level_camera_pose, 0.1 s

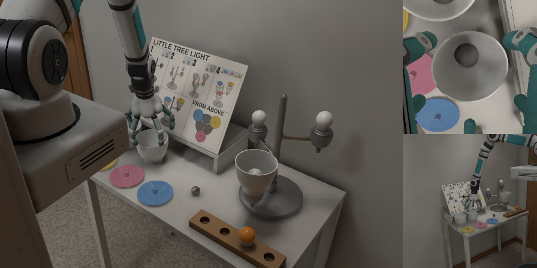R -169 712 1089, 3 99 14, 94 2 -35, 124, tips 0 -70 147, 67 -21 146, 41 57 147, -41 57 147, -67 -21 146. Base. Camera 845, 0 55 83, 100 0 0
R458678522503599514594502465124t500500500i500500500m500500500r500500500l500500500 B500500500

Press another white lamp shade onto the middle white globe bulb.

R458683523501600503594500465125m501501500
